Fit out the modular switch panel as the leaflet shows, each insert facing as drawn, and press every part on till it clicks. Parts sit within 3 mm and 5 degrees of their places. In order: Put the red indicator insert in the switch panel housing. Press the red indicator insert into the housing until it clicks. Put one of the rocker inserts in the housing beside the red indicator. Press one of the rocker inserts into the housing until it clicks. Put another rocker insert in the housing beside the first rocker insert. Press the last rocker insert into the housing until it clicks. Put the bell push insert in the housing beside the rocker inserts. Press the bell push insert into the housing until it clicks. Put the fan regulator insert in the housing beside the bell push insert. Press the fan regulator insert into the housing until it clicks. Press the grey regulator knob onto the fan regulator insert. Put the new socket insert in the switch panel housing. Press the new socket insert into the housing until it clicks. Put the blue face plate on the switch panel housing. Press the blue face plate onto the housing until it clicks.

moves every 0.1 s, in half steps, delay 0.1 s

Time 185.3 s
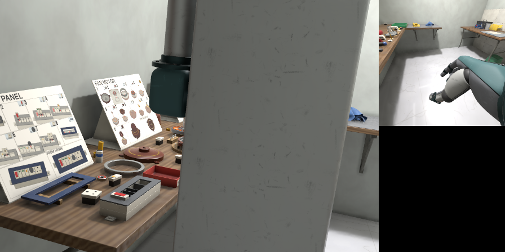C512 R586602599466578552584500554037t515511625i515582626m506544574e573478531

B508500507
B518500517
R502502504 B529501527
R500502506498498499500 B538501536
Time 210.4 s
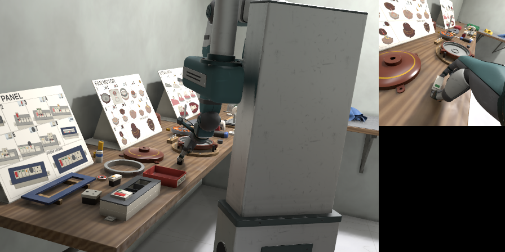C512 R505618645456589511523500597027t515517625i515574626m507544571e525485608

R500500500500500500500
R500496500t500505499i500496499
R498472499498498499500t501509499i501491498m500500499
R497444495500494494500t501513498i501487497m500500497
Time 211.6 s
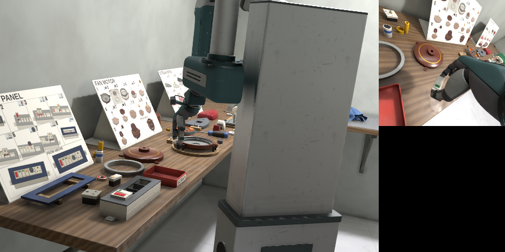C512 R498598624501599486463513592025t515518625i516573625m507544564e518455597

R467500430487430466500
R470502430487428468500
R469502432489428470500
R470502433489428473500
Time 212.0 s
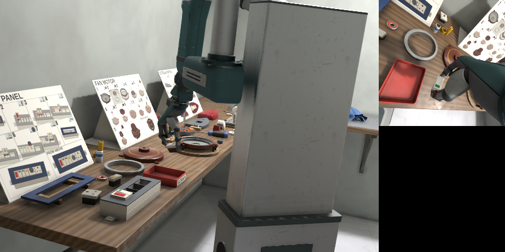C512 R494598610532594487429533562026t515518625i516573625m507545563e510452591

R471502431488428474500
R473502430487428476500
R474502431488426477500
R476502433488426480500
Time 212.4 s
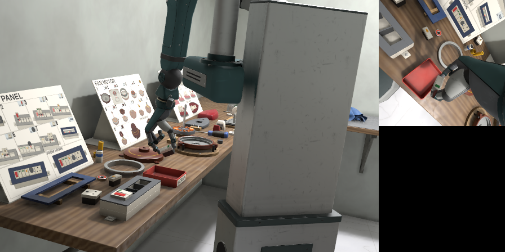C512 R489598597551586501415551516026t515518625i516573625m507545563e500451583

R479502432486426480500
R480500434486426480500
R482500435486428483500
R482502435486426483500
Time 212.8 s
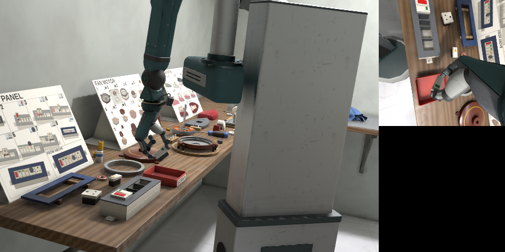C512 R485598584556579524428561467026t515518625i516573625m507545563e491452574

R485502437483426483500
R486500439483428483500
R485500440480428483500
R487500442480428483500
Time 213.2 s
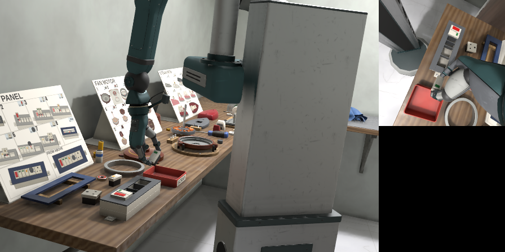C512 R481598571548577543464561430026t515518625i516573625m507545563e483454563

R487500442479428485500
R489500441477428483500
R487500442476430482500
R485498443476430482500
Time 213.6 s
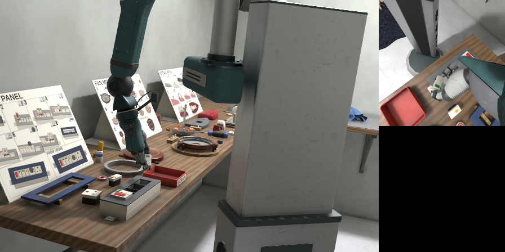C512 R477598559531580552513550414026t515518625i516573625m507545563e476457551

R485500443473430482500
R485500443471430481500
R484502442470432480500
R484504442468434479500
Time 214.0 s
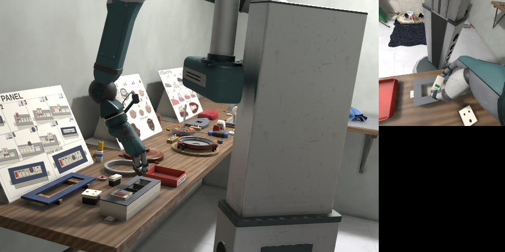C512 R473598546517586547561529426026t515518625i516573625m507545563e472461539

R482508443468438479500
R484512447471444478500
R487520460476458482500
R492526475483472489500
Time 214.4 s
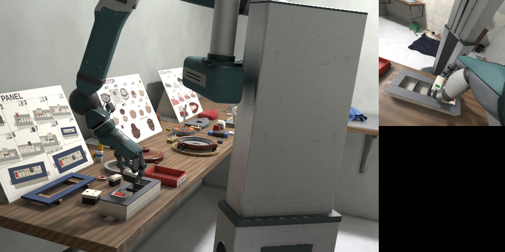C512 R469600534513593534589504455026t515518625i516573625m507545563e468468527

R496518489491486495500
R500508497
hold
hold
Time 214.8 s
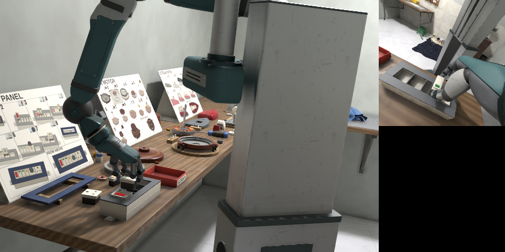C512 R469603531513594530593498464026t515518625i516573625m507545563e467474524

hold
hold
hold
R502498501
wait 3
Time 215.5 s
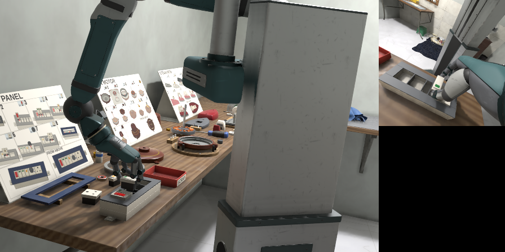C512 R469603532513595530593499463026t515518625i516573625m507545563e467473524

R499504502500500503500
R498508506499502504500
R499510504
R499512502
R500512500
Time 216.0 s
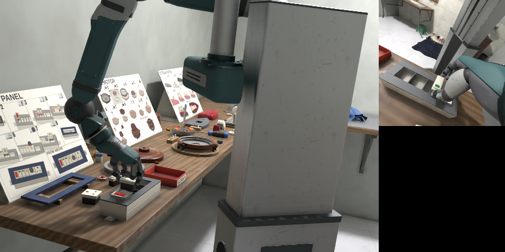C512 R468605532512595530593500463026t515518625i516573625m507545563e467474525

R500508500
R500506500
R500506497
R500508497
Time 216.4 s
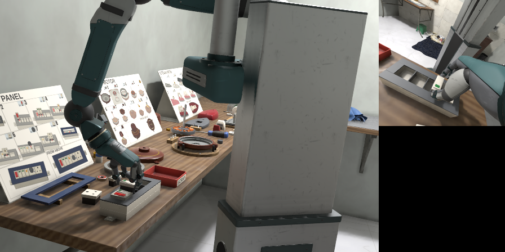C512 R468607532512595530593500463026t515518625i516573625m507545563e467476525

R500508497500500500500
R501510498
R501512498
R500512500
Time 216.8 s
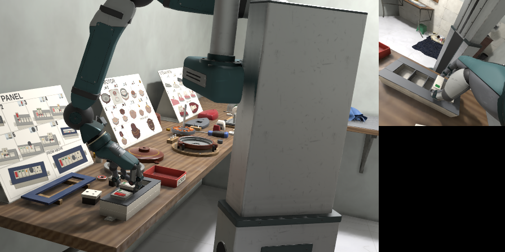C512 R468608532512595530593500463026t515518625i516573625m507545563e467477524

hold
hold
hold
Rt500507499i500494499
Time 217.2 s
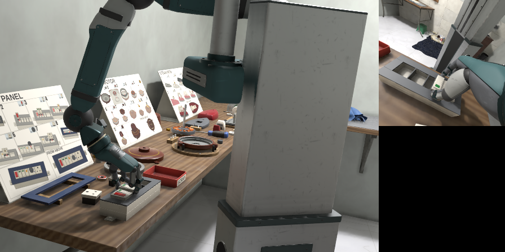C512 R468610532512595530593500463026t516518625i516573625m507545563e466479524

Rt500501500i500500501
Rt500498500i500502500
Rt500496500i500504500
Rt500494500i500506500m500499503
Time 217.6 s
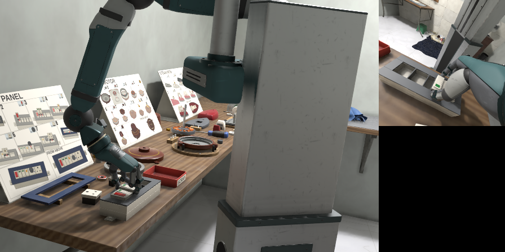C512 R468610532511595530593500463028t516517625i515575626m507545563e466479524

Ri500506500m500499506
Rt500498500m500499507
Rm500500506
R500488500m500500505
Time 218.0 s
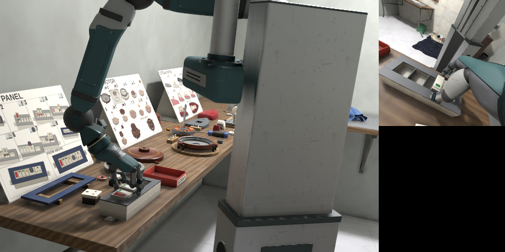C512 R468610532511595530593500463035t515512625i515581625m507544569e466479524

R500468500
R518464494500496500500
R548480483498492499500
R554496480500492500500
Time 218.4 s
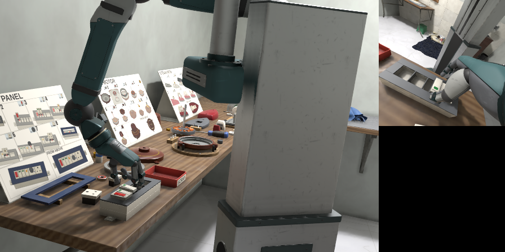C512 R469605531511595530593500464035t516512625i515581625m507544574e467474524

R532504487
R508508496
R499512502
R499512502498500499500
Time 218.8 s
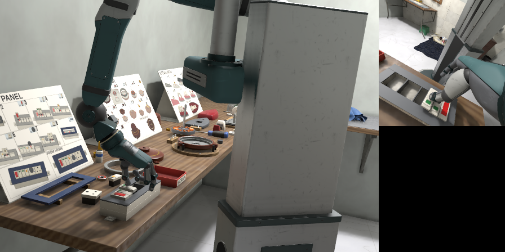C512 R476605528510595530595501467035t516512625i515581625m507544574e468472520

R500514500
R500516500t499501500
R500520500500500497500
R502522501
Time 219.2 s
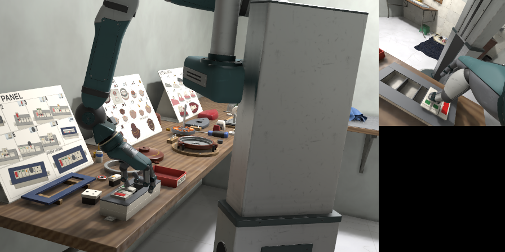C512 R476607528509595531595501468036t518511624i515581625m507544574e468473520

R500524503498498496500t496502500
R499520504t494502500
Rt491502500
Rt489502500
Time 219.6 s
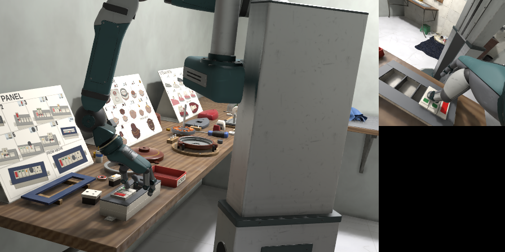C512 R476608527508595531595502468036t522512624i515581625m507544574e467474519

Rt488502500
Rt486502500
R499508507t485503500
R500492503497498495500t484503500
R497478503500502497500t491510500i500495500
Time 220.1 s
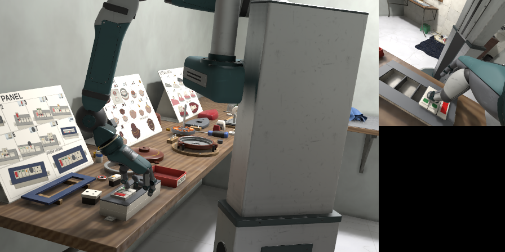C512 R476608527508595531595503468036t521511624i515581625m507544574e468474519

R495470509507512504500t501504500
R492470519517528514500t506504500i500495500
R490478528523544522500t504503500i500495500
R484486531528554529500
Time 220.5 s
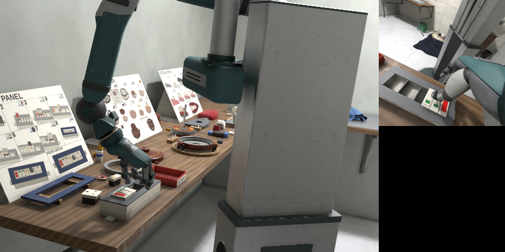C512 R475603529507593536591509460027t513518625i515577625m507544574e469468520

R481490531528560532500t502518496i502482496m500500498
R483492533527562530500t501507499i501492499m499500500
R482496534525564529500t500498500i499502500
R482498534522566529500t499491502i498509502m500500502
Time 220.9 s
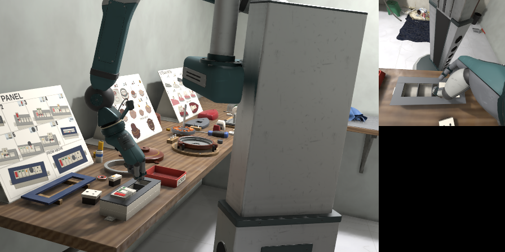C512 R471600536507586551563536432008t516530623i517563623m506544573e471461527

R480498533520566530500
R480498533518566528500
R480500536515568529500
R480500536512570529500
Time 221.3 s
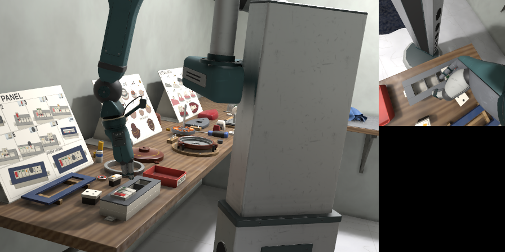C512 R468600543516580558517556419021t515522624i515572625m506544574e472457534

R480498536510568529500
R482498537508568528500
R482500537507570529500
R482500537504570529500
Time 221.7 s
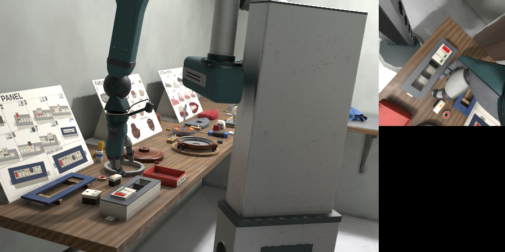C512 R464600551529579553465561429022t515521625i515572625m506544575e475454541

R482498537501568530500
R483498538500568531500
R485500540499568533500
R485502540496568533500
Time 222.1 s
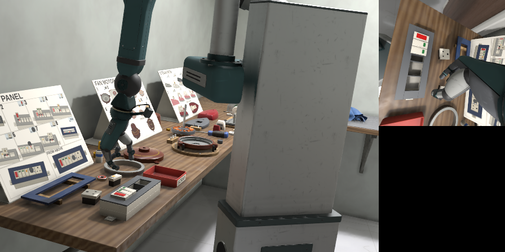C512 R460600558535586538424550458022t515521625i515572625m506544575e477453548

R485502540493566533500
R488504539492566535500
R488506542490564536500
R489510541489562538500
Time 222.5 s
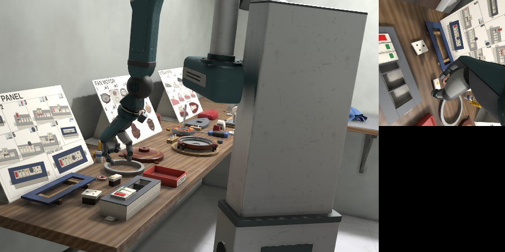C512 R457600565527595518404527500022t515521625i515572625m506544575e479455556

R489514538489558538500
R493520530489548532500
R496528523492532522500
R500526513496518515500
